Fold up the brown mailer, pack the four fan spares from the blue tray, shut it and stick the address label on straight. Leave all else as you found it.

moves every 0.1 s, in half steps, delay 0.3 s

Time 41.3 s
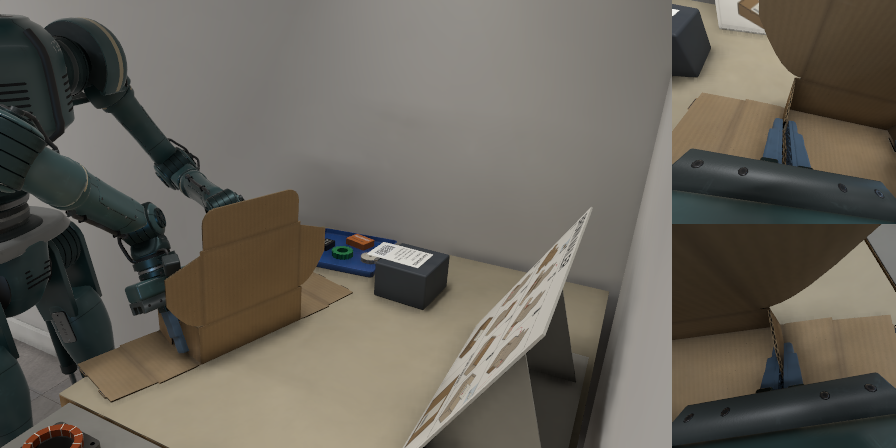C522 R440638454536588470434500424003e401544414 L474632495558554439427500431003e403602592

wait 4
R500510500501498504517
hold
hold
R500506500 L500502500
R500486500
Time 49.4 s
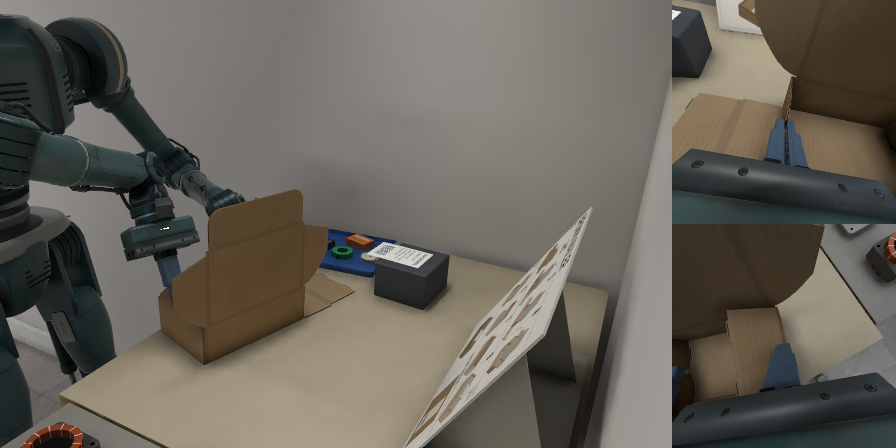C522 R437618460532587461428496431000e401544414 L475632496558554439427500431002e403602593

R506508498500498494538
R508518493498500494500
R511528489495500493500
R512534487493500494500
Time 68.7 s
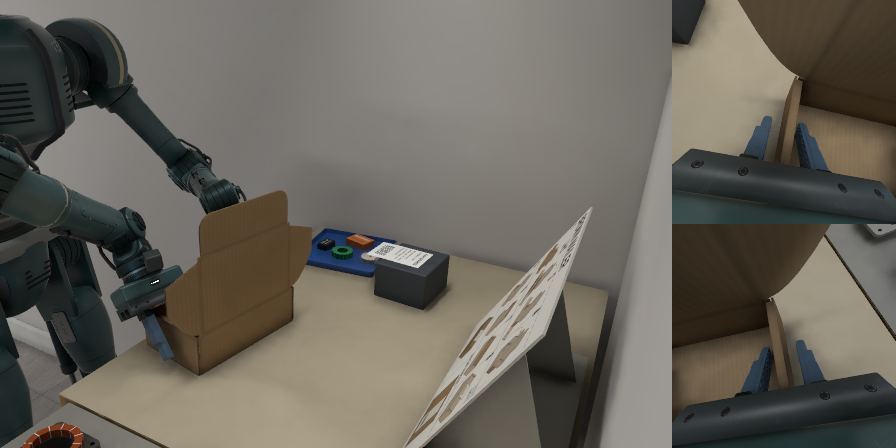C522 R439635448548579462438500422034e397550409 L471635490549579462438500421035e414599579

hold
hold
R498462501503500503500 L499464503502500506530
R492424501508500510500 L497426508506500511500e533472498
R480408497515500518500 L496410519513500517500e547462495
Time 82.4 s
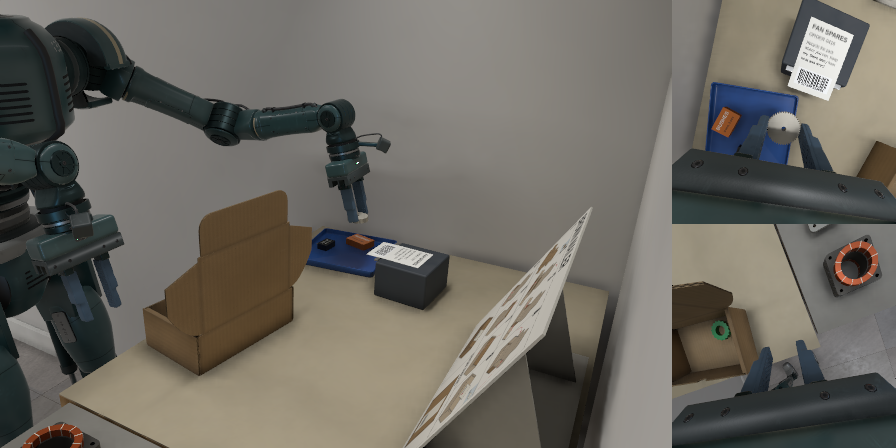C522 R416609435525596491438509422034e361532382 L508611536524596488454500411042e434574584

L425500421501514502500
L426500423498512501500
L425500426498510501500
L426502428
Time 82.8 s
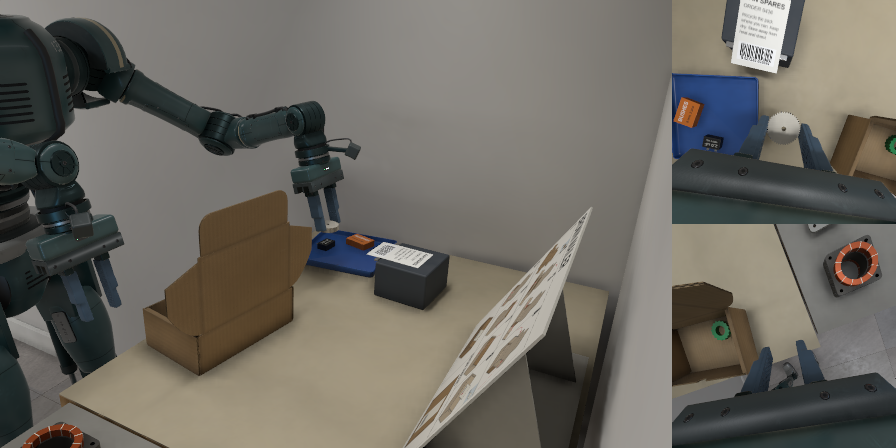C522 R416609435525596491438509422034e361532382 L494610521522596486444501417042e433578582

L425504426
L423506426
L422504429
L422504429
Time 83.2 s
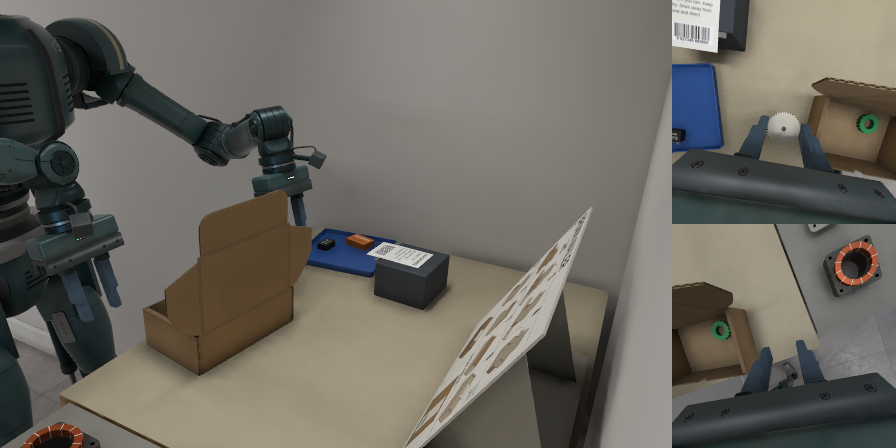C522 R416609435525596491438509422034e361532382 L478610505521596484439500421042e431582575

L424504428e490508446
L424504428501502502500
L426508429
L428520433
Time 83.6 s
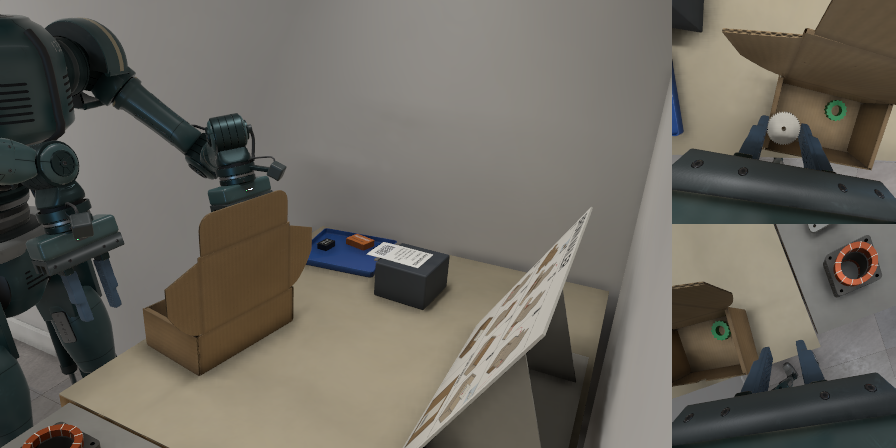C522 R416609435525596491438509422034e361532382 L461611489521596484439500421042e429587564

L443540447
L467568470
L488586490
L499592498
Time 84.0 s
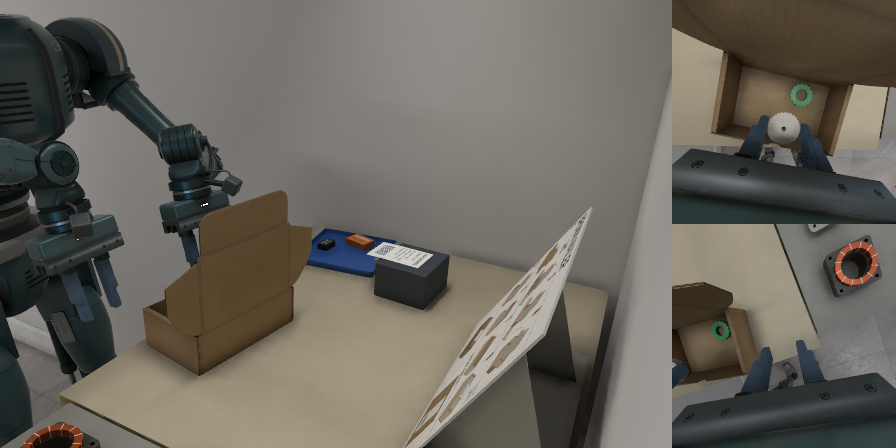C522 R416609435525596491438509422034e361532382 L444614473520597484438500421042e425589551

L502578499
L500558500
L500534500
hold
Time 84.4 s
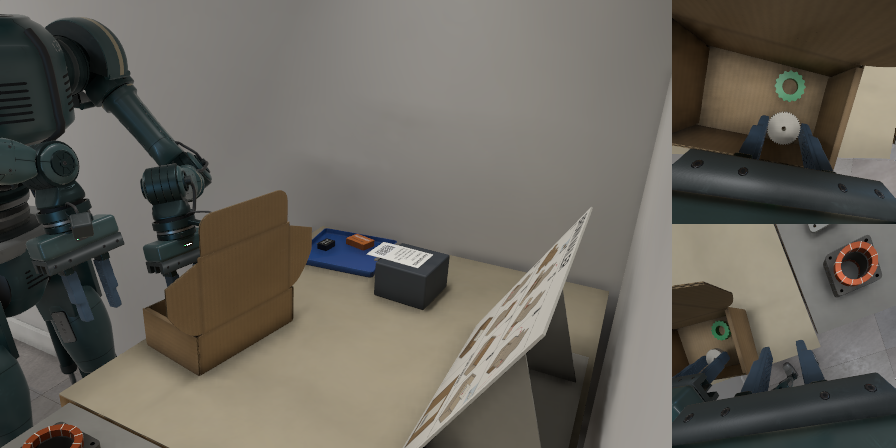C522 R416609435525596491438509422034e361532382 L440631469520597484438500421042e419594551

hold
hold
hold
L500500500499500498514
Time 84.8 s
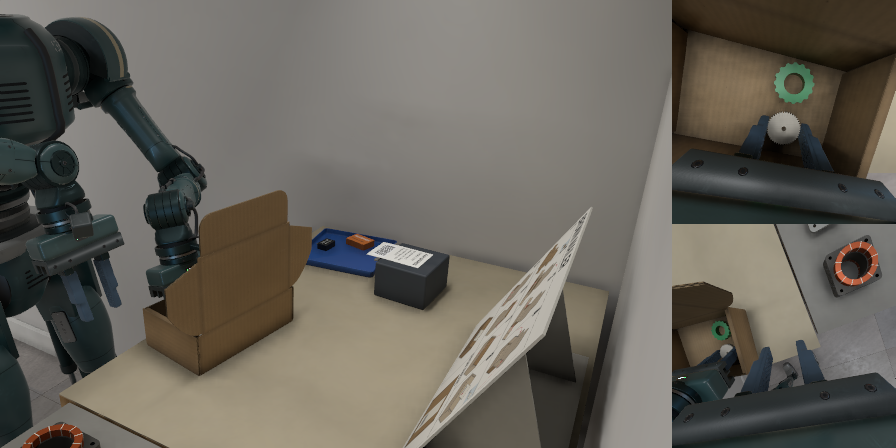C522 R416609435525596491438509422034e361532382 L440639469520597484438500421042e417596551

hold
hold
hold
L500494500
L500466500
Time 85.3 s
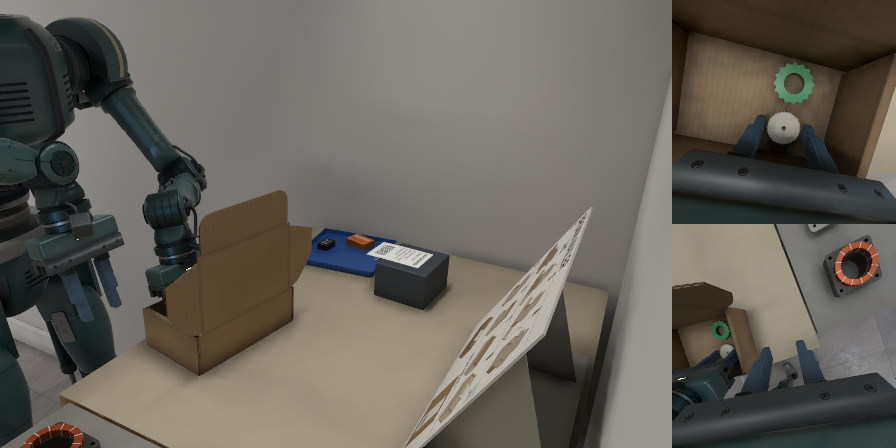C522 R416609435525596491438509422034e361532382 L440639469521596483438500421055e417596552

L500434500
L500412500e527474488
L501404504
L514414527
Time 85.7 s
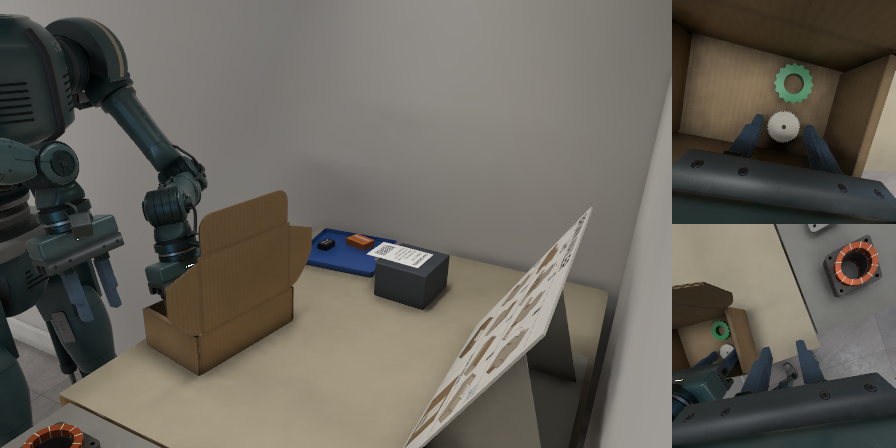C522 R416609435525596491438509422034e361532382 L440634469521596483438500421056e419595551

L527434550501498502500
L542464572
L550488586
L554500591
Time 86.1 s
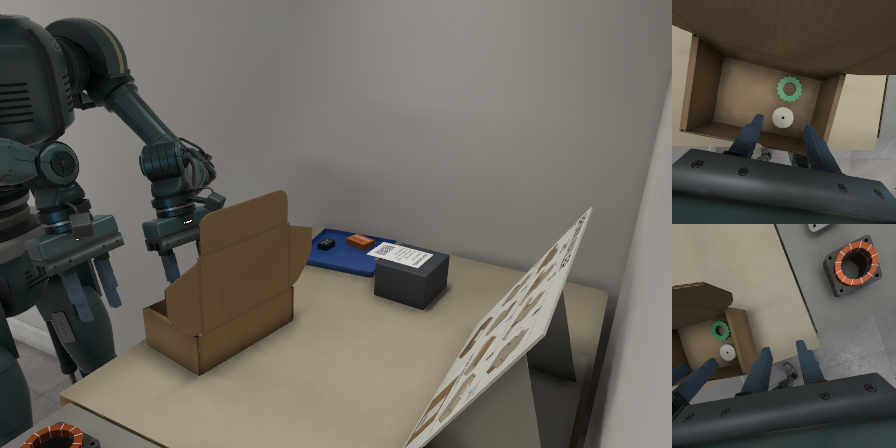C522 R416609435525596491438509422034e361532382 L441617471521596483438500421056e423590551

L554502591502498499500
L551500590
L554500591
L554500591
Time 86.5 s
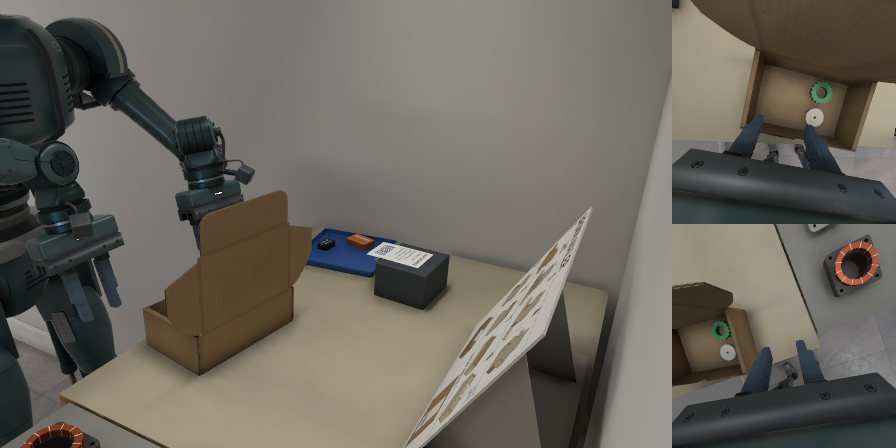C522 R416609435525596491438509422034e361532382 L451612489520596483439499421056e426589565

L551500590500498500500
L551500590
L551500590500498500500
L553500589
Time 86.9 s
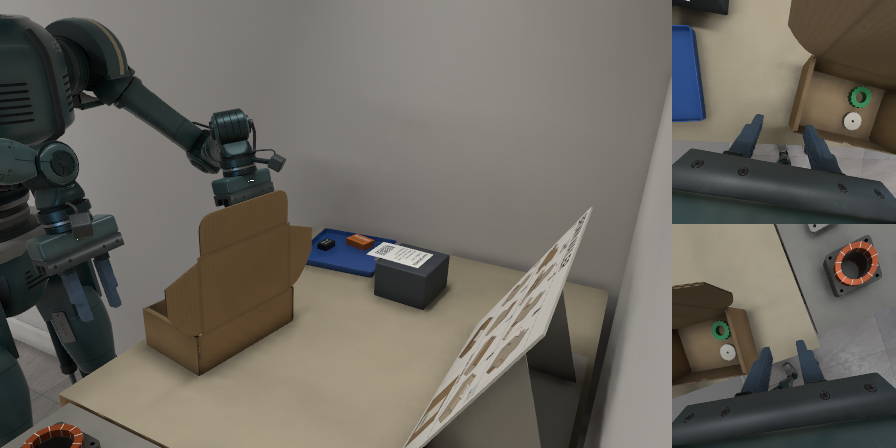C522 R416609435525596491438509422034e361532382 L463612509521597484439500421056e426587582

L553500589
L554500591
L552500592500498500500
L551500590e491470544
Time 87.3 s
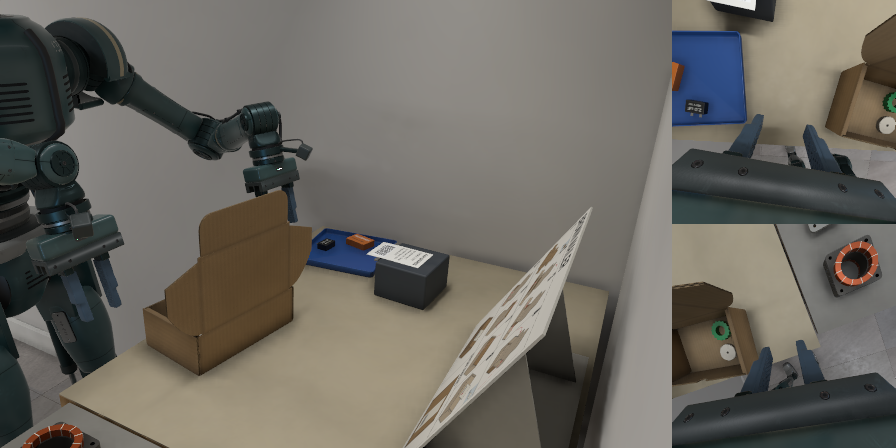C522 R416609435525596491438509422034e361532382 L474612528521597484440500420056e423583596

L550500588
L550506588
L547522580500498500500
L531550554
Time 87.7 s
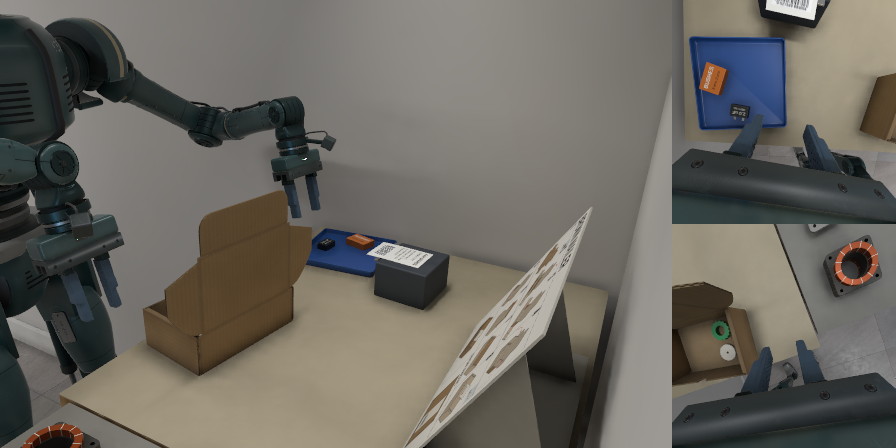C522 R416609435525596491438509422034e361532382 L485612548521597484441499419056e421577606

L514570527
L505552507
hold
L500500500
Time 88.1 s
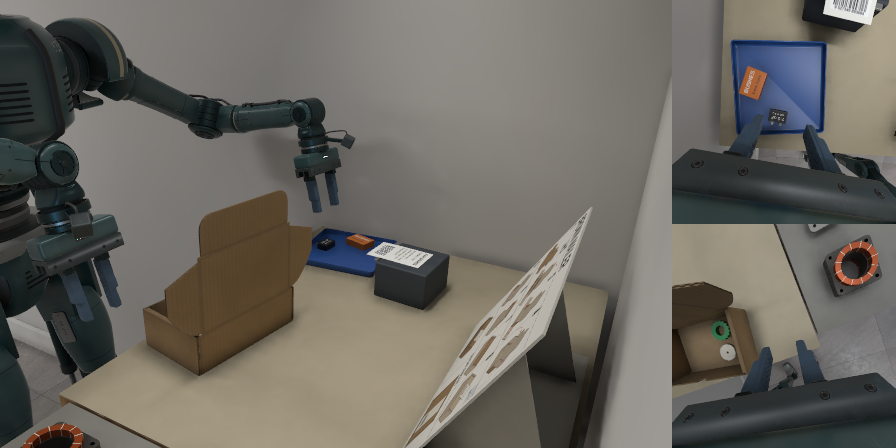C522 R416609435525596491438509422034e361532382 L495617565520597484442499419056e419575611

hold
L500504500501500497494
L499528498
L499552496500498500500
